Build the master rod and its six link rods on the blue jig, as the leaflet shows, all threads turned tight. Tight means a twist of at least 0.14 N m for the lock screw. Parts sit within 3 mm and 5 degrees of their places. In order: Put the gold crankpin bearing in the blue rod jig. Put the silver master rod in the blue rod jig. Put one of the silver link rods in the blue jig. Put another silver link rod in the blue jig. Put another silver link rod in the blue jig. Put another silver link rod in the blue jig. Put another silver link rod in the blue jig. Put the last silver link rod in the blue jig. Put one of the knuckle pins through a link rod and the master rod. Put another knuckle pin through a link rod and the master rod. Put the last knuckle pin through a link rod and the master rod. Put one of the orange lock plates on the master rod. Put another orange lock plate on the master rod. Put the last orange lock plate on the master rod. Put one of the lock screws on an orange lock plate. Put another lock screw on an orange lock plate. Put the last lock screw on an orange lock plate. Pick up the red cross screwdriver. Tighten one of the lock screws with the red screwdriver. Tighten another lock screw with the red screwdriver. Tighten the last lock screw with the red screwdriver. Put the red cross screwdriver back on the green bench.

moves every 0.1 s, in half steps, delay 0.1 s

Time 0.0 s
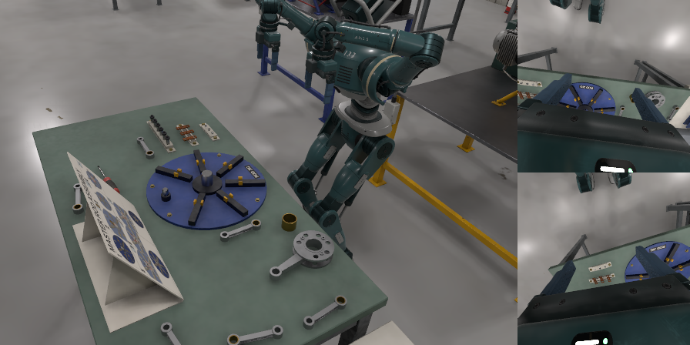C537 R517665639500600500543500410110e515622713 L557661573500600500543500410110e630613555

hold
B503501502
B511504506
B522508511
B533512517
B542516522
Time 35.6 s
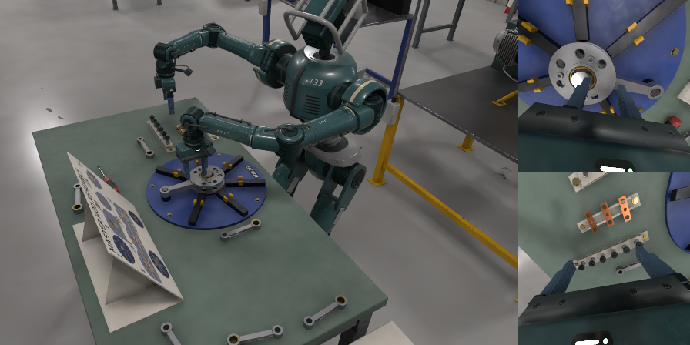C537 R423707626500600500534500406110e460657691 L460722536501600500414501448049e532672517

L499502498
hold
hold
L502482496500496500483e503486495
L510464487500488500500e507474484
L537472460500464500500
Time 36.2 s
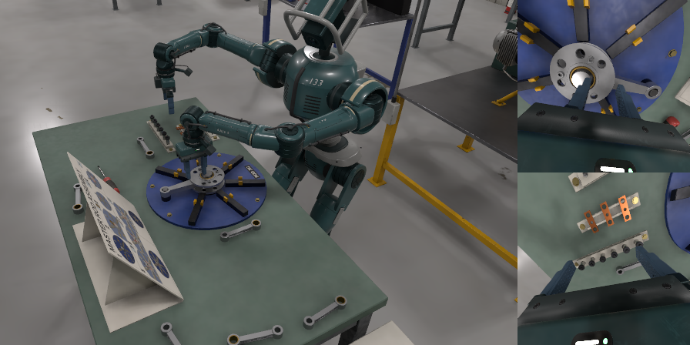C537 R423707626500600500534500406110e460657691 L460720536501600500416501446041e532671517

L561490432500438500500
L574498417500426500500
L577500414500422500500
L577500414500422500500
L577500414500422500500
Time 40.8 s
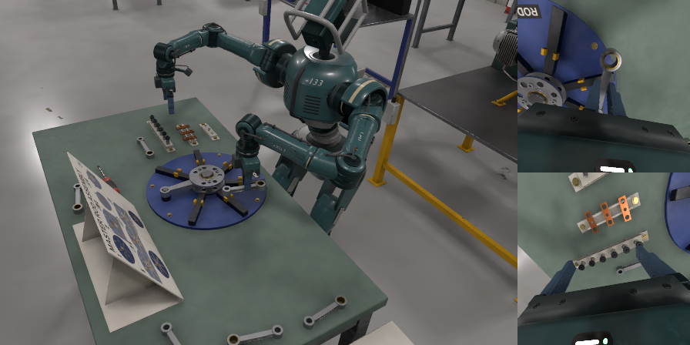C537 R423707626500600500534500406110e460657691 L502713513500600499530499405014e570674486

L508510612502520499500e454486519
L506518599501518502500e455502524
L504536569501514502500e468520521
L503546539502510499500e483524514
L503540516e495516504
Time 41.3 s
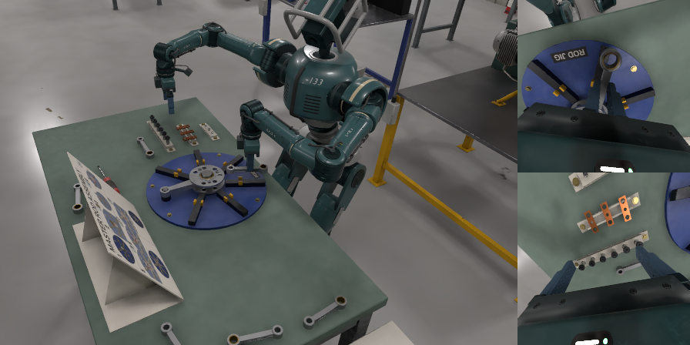C537 R423707626500600500534500406110e460657691 L504717542500600499512499401014e558674492

L498524504e500510500
L500510500
L500502500
hold
hold
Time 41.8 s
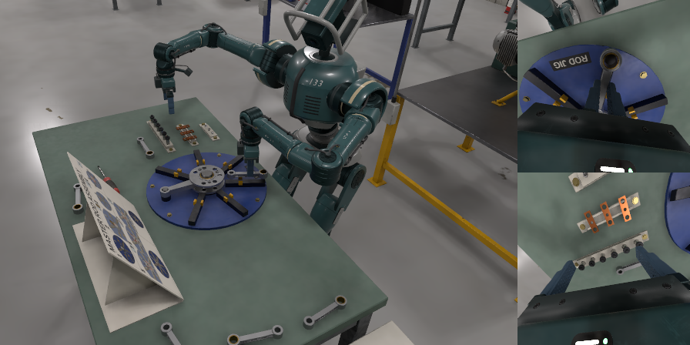C537 R423707626500600500534500406110e460658691 L504725545501600500509500400014e557677493

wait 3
L499500498
L499504496500500503500
L499508496
L499510496
L500510497
L499510498
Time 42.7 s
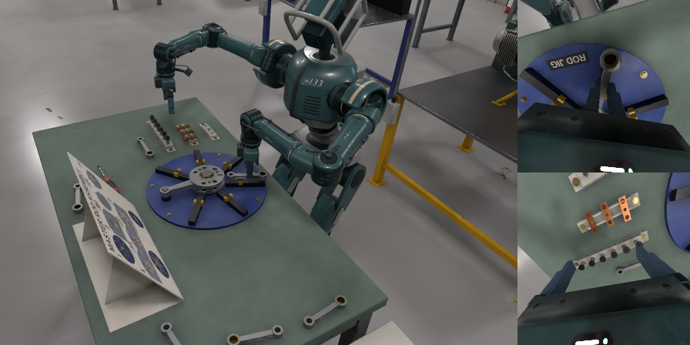C537 R423707626500600500534500406110e460658691 L504726544499600500509500400014e558678492

L500510500
L498508501
L496502498
L493500498
L492500499
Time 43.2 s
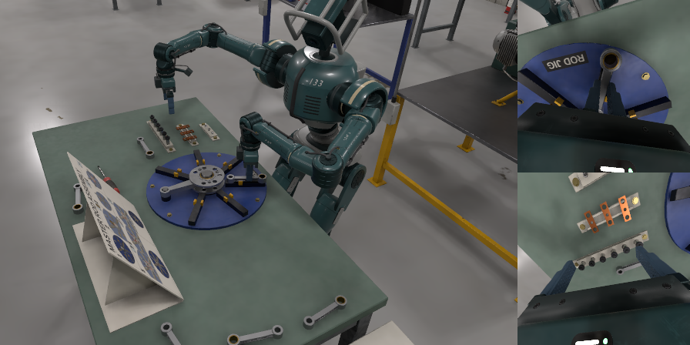C537 R423707626500600500534500406110e460658691 L504729544500600500509500400014e558679493

L489500499
L487500500
L487500500
L489500499
L487500497
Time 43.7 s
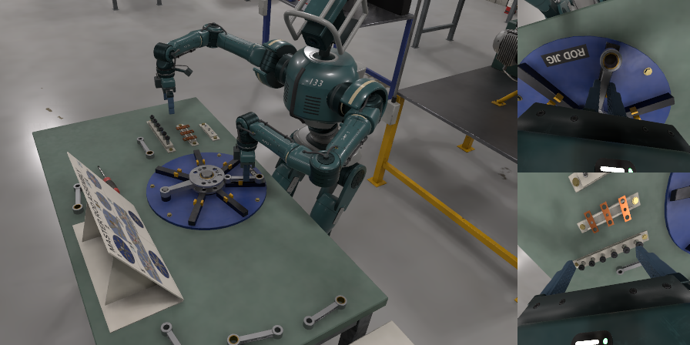C537 R423707626500600500534500406110e460658691 L501729544500600500509500400014e556679494

L487500497
L489500499
L489500499
L489500499
L487500500
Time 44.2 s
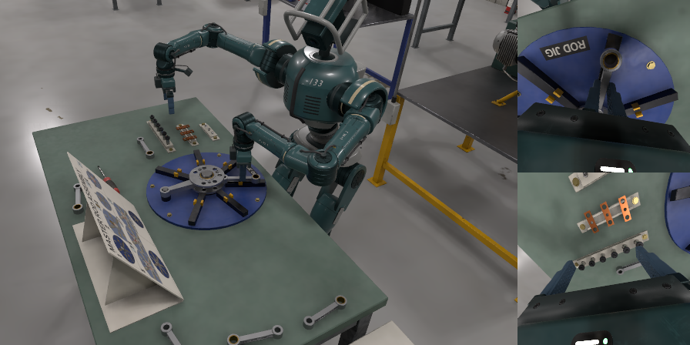C537 R423707626500600500534500406110e460658691 L498729544500600500509500400014e555679495

L487500500
L489500499
L490500498
hold
L497498500
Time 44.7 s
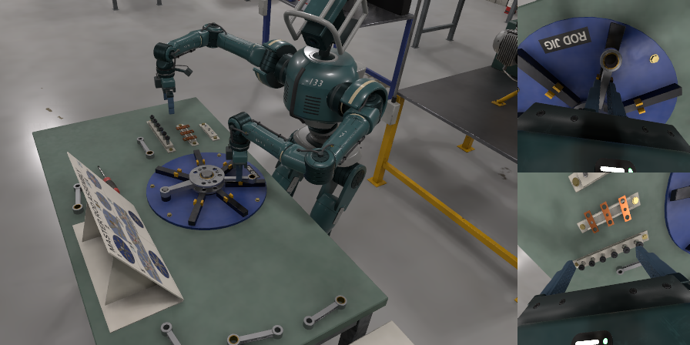C537 R423707626500600500534500406110e460658691 L495729543500600500509500400014e553678496

hold
hold
L500498500500502500514
L500500500
L500502500500500500500
hold
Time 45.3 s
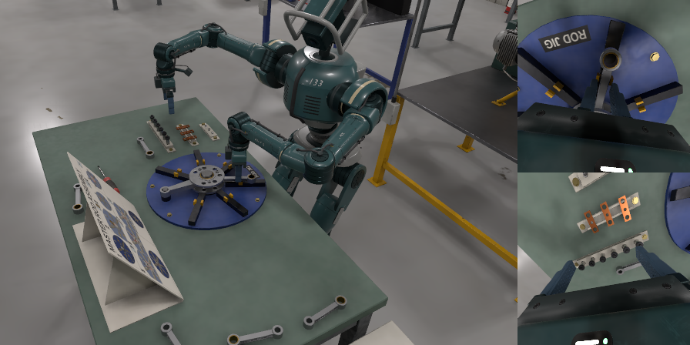C537 R423707626500600500534500406110e460658691 L494728543500600500508500400027e553678496

hold
hold
R491504486500516500460 L503476497
R483510470500532500460 L510452490
R472516453500550500460 L530442460
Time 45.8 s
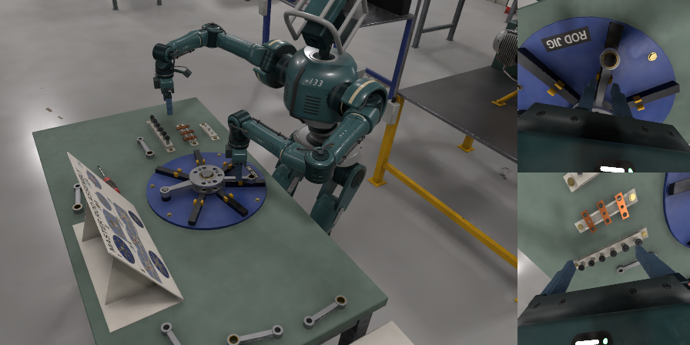C537 R422708624500600500526500403104e460657690 L495725543499600500509500400028e553678496

R464522439500568500460e469482443 L555446432
R460524432500576500460e467480431 L573462412
R460524432498576501460e469484427 L581478406
R462524438498574501460 L581486403
R466526442498574501500 L581488403
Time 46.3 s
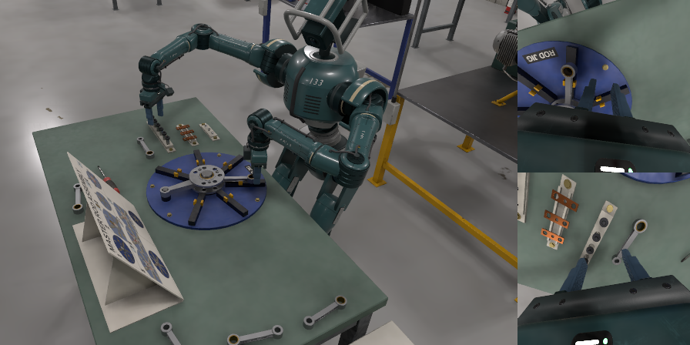C537 R412714607500600500462500407059e451653673 L512715522499600500509500400028e573672485

R468536448500570500500 L581488403
R472544453498564501500 L581488403
R479546465500550503500 L581488403
R486542480500536503500 L581488403
R494534492500520500500 L581488403
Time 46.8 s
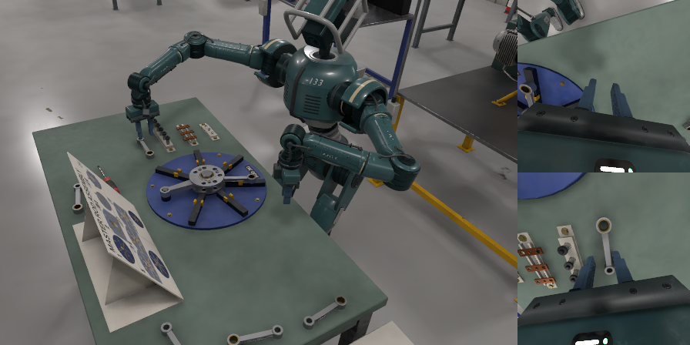C537 R405725595500600500418500443033e447655657 L535711495499600500508500400028e605670481

R499524498 L579488404
R500512500 L578488406
R500504500 L575488411
L563490425
L549494440
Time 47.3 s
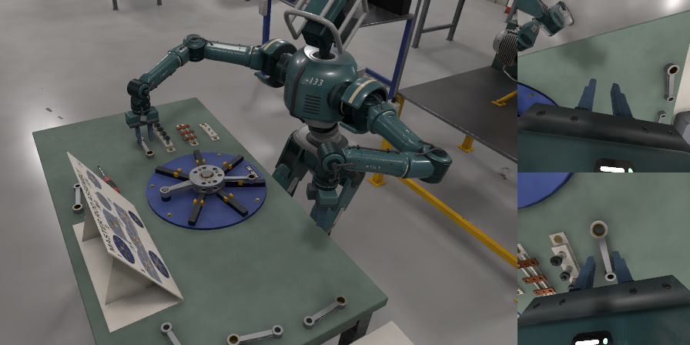C537 R404729594500600500415500448033e446658654 L556708470499600500509500400028e627667487

L533496458
L521496475
L510498490
hold
hold
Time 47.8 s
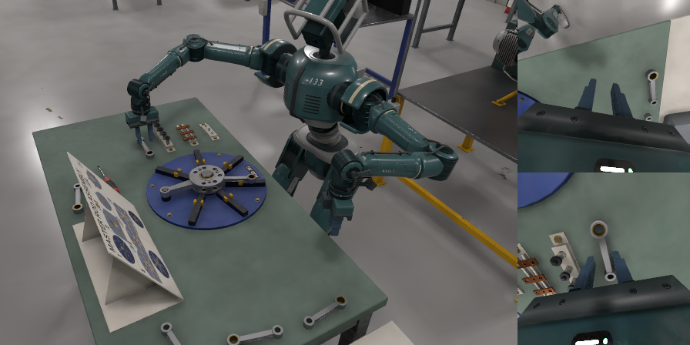C537 R404729594500600500415500447033e446658654 L563707462499600500508500400028e632666489

hold
hold
hold
L497500500
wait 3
R500510500
R499522498
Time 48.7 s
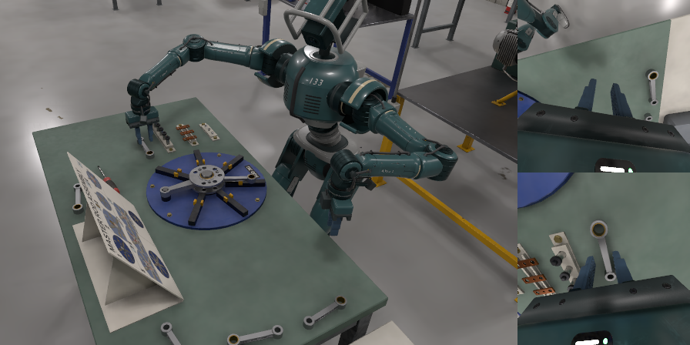C537 R404729594500600500415500447033e446658654 L562707462499600500509500400028e632666489

R497530500
R497530500
R498524501
R500514500498502501500
R500506500
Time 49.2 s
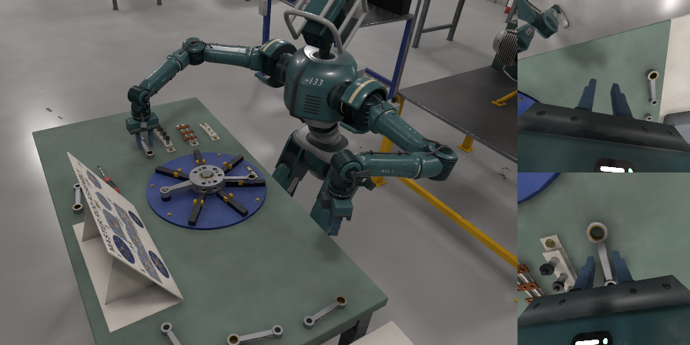C537 R404736594500600500415500447033e446661653 L562707462499600500509500400028e632666489

hold
hold
R500500500500500500467
hold
hold
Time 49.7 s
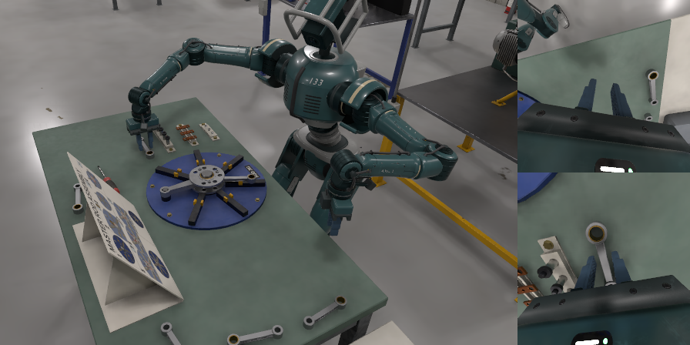C537 R404737594500600499415499448025e446661653 L562707462499600500509500400028e632666489

hold
hold
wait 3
R500478500500502500500e501484502
R502454496500510500500
R505434491500538500500
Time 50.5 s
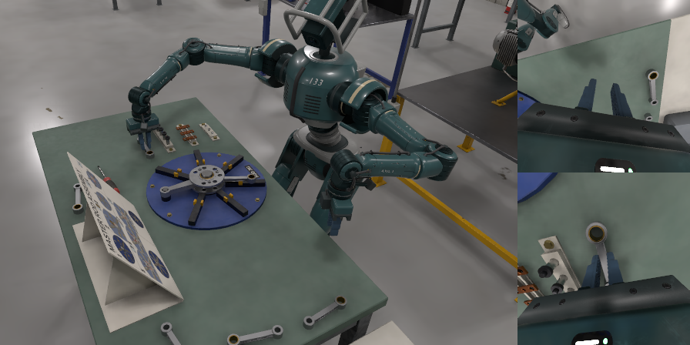C537 R404736594500600500414500449014e446660654 L562707462499600500509500400028e632666489

R511430486500564500500
R516432479500574500500
R521438472500578500500
R526454466500578500500e503472482
R531470459499576498500e503474475
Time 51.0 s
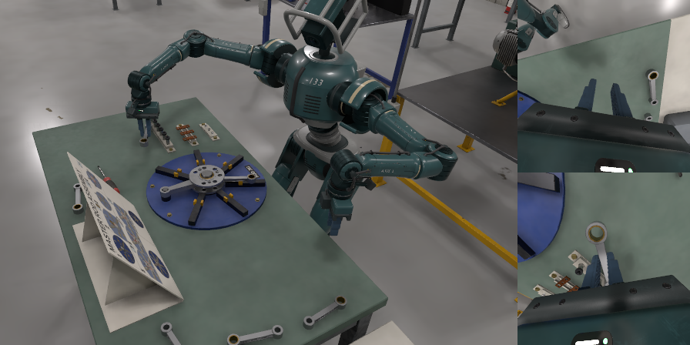C537 R407720591500600500400500494014e447652653 L562707462499600500509500400028e632666489

R536482453499578498500 Le497492500
R540490447500578500500
R543496445500578500500
R544498441500578500500
R544498441500578500500
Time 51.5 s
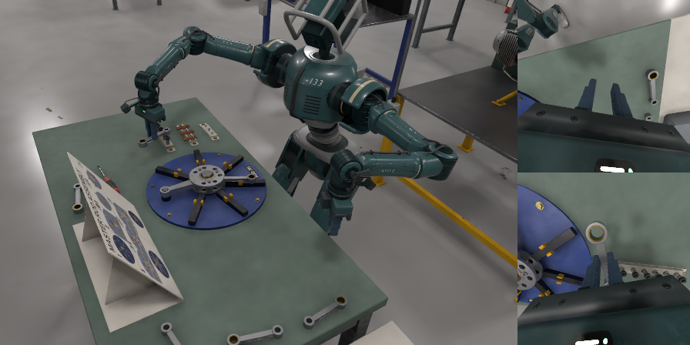C537 R417714577500600500427500568014e447647645 L562707462499600500509500400028e632666489

R544498443499578498500
R541500449499578498500
R538506451500578500500e510486456
R535516454500574500500
R533526455500568500500
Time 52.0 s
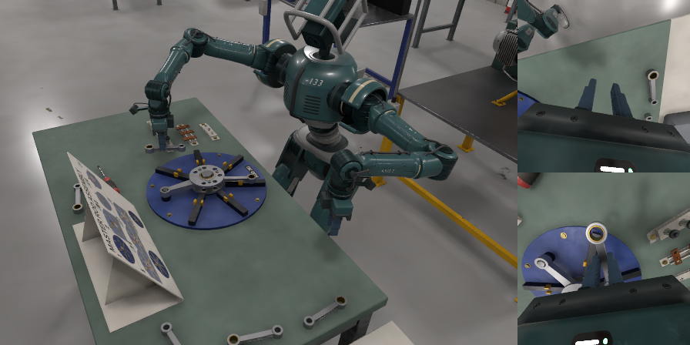C537 R429715562500600500492500600014e449644633 L562707462499600500509500400028e632666489

R525538467499554498500
R513542481499536498500
R506536492500518500500
R503524497
R501512502
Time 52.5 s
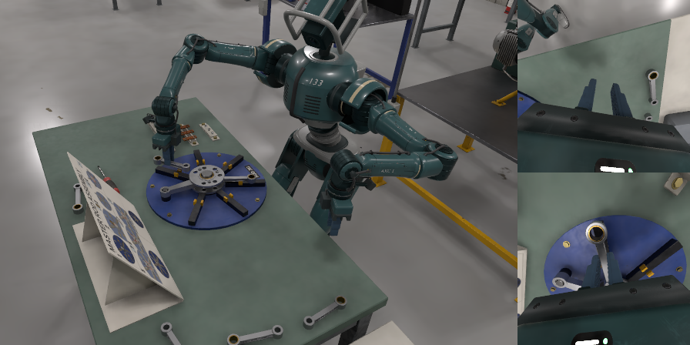C537 R435724554500600500534500594014e451647624 L562707462499600500509500400028e632666489

hold
R500498500500502500500
hold
hold
hold
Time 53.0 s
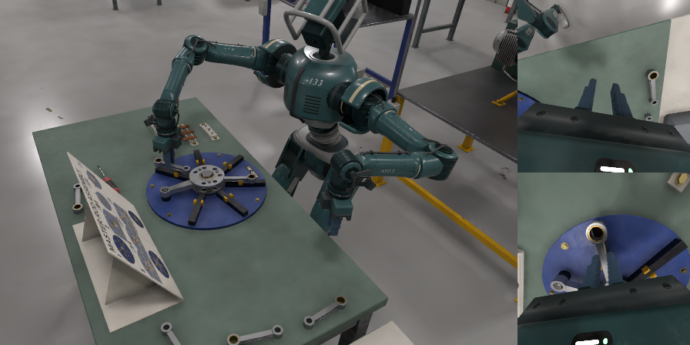C537 R435726554500600500535500594014e450648624 L562707462499600500509500400028e632666489

hold
R498500501
R498504501
R498508501
R500510500498500501500
R500510500
R500510500
